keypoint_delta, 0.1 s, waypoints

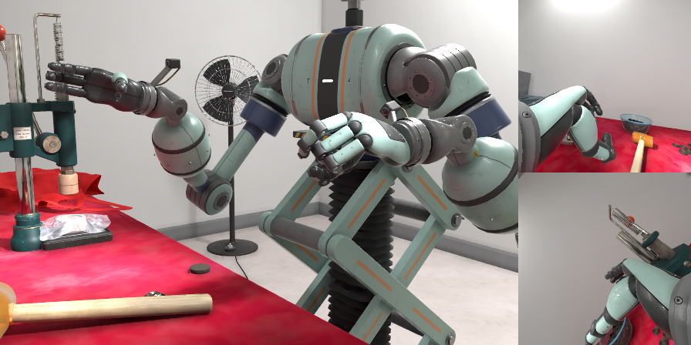R -286 -14 885, -1 -3 -100, -97 -25 2, 96, tips 15 -12 123, 21 106 124, 4 106 125, -13 107 122. L 53 102 648, -85 52 -3, 31 56 77, 23, tips 16 -20 107, 16 -74 107, 6 -43 73, -10 -41 66. Camera 297, 0 16 99, 100 1 0

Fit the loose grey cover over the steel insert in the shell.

R500500500501500500501500500 L475503518513518500504510497t500503499i499498501m499500500r500501501
